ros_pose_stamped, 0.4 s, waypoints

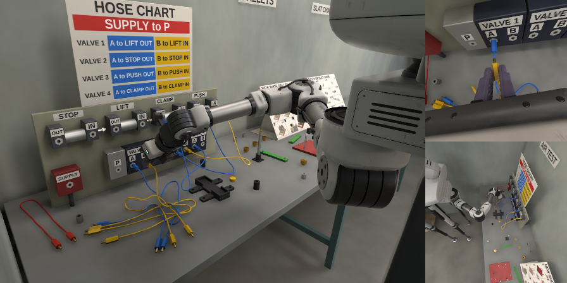R 804 95 129, 69 10 -72, 13 -99 -1, 12. Base. Camera 100 468 504, 69 -63 -36, -67 -74 2
pose: {position: {x: 0.8044, y: 0.0949, z: 0.1291}, orientation: {x: -0.925, y: -0.058, z: -0.375, w: 0.029}}
gripper: {position: 0.0124}
base: {forward: 0.0000, left: 0.0000, turn_left: 0.000}

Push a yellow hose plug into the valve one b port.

pose: {position: {x: 0.8458, y: 0.0603, z: 0.0991}, orientation: {x: -0.926, y: -0.003, z: -0.377, w: 0.003}}
gripper: {position: 0.0004}
base: {forward: 0.0001, left: -0.0003, turn_left: 0.000}
